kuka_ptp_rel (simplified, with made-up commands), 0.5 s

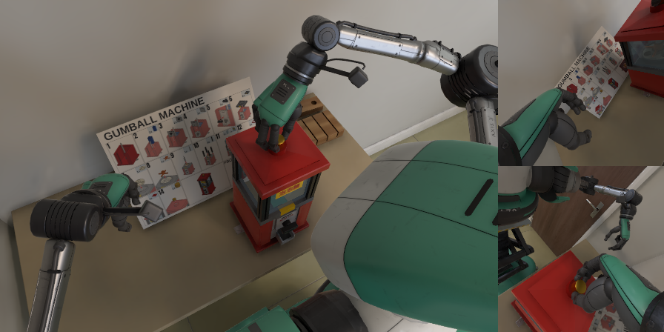R joints 119 41 -85 101 133 -76 -43, 411 -25 353, -1 0 -100, -27 96 0, 20, tips 15 27 124, 24 62 125, 6 64 126, -10 41 65, -21 39 59. L joints 113 92 -78 125 98 -73 10, 430 298 315, 1 0 -100, -90 43 -1, 39, tips 14 -20 124, 24 -74 126, 7 -74 126, -10 -40 66, -21 -39 59. Torso joints 204. Base. Camera 58 255 925, 48 -29 -83, -50 -86 1

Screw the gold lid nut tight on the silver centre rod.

R: PTP_REL {A1 18.79, A2 4.77, A3 -12.90, A4 19.50, A5 -29.36, A6 11.72, A7 74.48}
R: GRIP(3.8)
R: SET_thumb({thumb_x 0.6, thumb_y 10.2, thumb_z -4.1})
R: SET_index({index_x -0.5, index_y -6.1, index_z -2.5})
R: SET_middle({middle_x -1.2, middle_y -5.5, middle_z -2.9})
R: SET_ring({ring_x 0.1, ring_y -0.1, ring_z -3.9})
R: SET_little({little_x 0.4, little_y 0.3, little_z -2.5})
L: PTP_REL {A1 -0.08, A2 -0.06, A3 -0.11, A4 0.03, A5 -0.12, A6 0.10, A7 0.07}
L: GRIP(38.4)
